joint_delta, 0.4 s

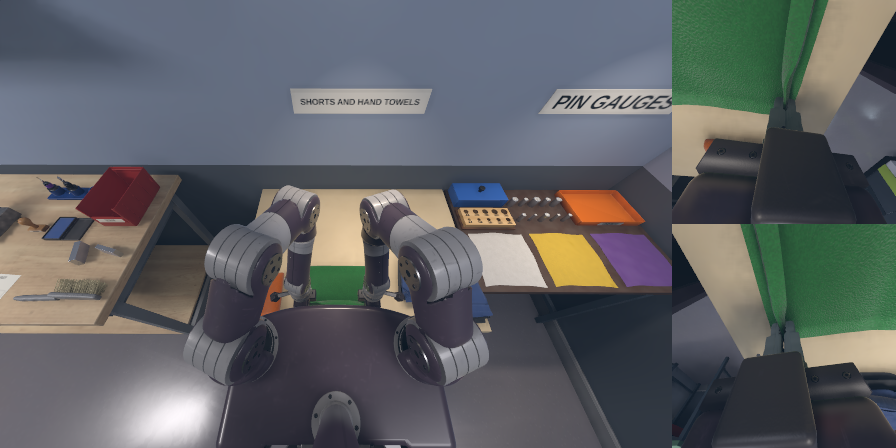R joints -21 39 62 98 -1 -18 -68, 236 -121 827, -3 0 -100, 100 0 -3, 7. L joints -22 47 51 106 -1 -22 -66, 236 115 827, -2 0 -100, -100 0 2, 4. Torso joints 835. Base. Head 0 56. Camera 13 0 1699, 56 0 -83, 0 -100 0

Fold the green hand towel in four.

R494503501505480505525522 L498502499503482510518526
